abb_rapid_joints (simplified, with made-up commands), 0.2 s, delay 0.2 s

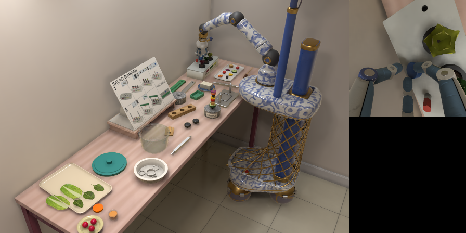R joints 5 48 -9 74 -8 44 -136, 669 -171 971, 20 -26 -94, -61 72 -33, 24, tips 0 -19 146, 18 10 147, -17 10 147. Torso joints 591. Base. Camera -566 2096 2074, 46 -70 -55, -84 -55 0
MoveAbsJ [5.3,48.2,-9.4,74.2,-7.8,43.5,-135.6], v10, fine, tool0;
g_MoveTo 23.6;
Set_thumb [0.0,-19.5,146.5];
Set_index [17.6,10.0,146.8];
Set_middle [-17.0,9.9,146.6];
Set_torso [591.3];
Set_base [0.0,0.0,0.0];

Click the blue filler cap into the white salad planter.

MoveAbsJ [7.1,49.3,-7.6,71.7,-6.3,46.6,-137.5], v50, fine, tool0;
g_MoveTo 13.4;
Set_thumb [0.0,-16.4,145.0];
Set_index [11.8,7.0,143.6];
Set_middle [-11.5,6.4,143.6];
Set_base [0.0,0.1,0.0];
